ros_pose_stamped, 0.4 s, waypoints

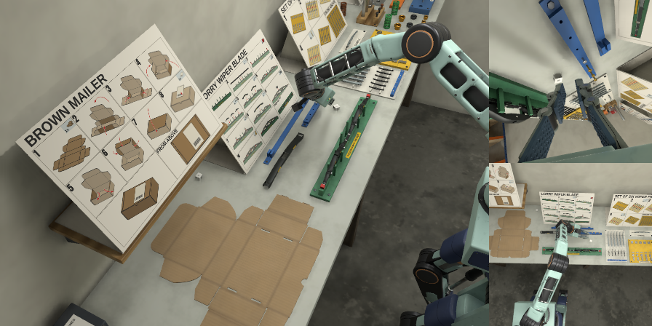R 615 -332 924, -1 -70 -72, 95 -24 22, 21. Base. Camera 257 858 1926, 35 -58 -73, -89 -45 -7
pose: {position: {x: 0.6153, y: -0.3324, z: 0.9244}, orientation: {x: 0.754, y: 0.539, z: -0.221, w: 0.303}}
gripper: {position: 0.0210}
base: {forward: 0.0000, left: 0.0000, turn_left: 0.000}

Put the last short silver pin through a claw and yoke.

pose: {position: {x: 0.6564, y: -0.3473, z: 0.9033}, orientation: {x: 0.601, y: 0.630, z: -0.333, w: 0.363}}
base: {forward: 0.0002, left: 0.0000, turn_left: 0.000}
